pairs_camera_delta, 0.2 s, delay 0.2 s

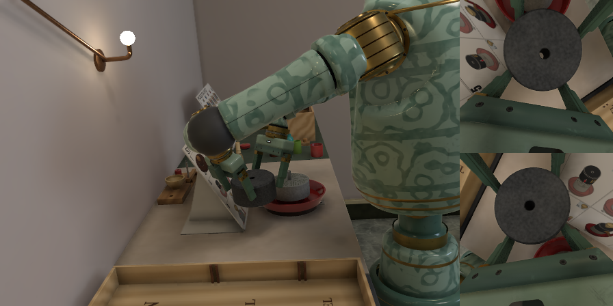R 106 75 1256, -21 98 6, -61 -18 77, 95. L 25 103 1201, 38 79 48, 62 17 -77, 96. Base. Camera 603, -10 -95 -30

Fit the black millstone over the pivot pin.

R: position x=+33 y=-42 z=+41 rotation rx=-1.1 ry=+3.1 rz=+2.8 grip=-3 | L: position x=+52 y=-50 z=+60 rotation rx=+2.8 ry=+4.4 rz=-1.0 grip=-4 | base forward=+0 left=+0 turn_left=+0.0
